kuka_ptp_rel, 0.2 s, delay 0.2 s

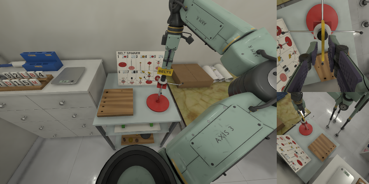R joints 70 119 -73 83 -61 108 130, 687 -181 335, -1 1 -100, -95 31 1, 20. Torso joints 575. Base. Head -3 45. Camera 237 -4 586, 70 -4 -71, -5 -100 0

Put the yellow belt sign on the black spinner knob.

PTP_REL {A1 -2.08, A2 1.24, A3 0.53, A4 2.03, A5 1.71, A6 -0.80, A7 4.59}
GRIP(60.0)
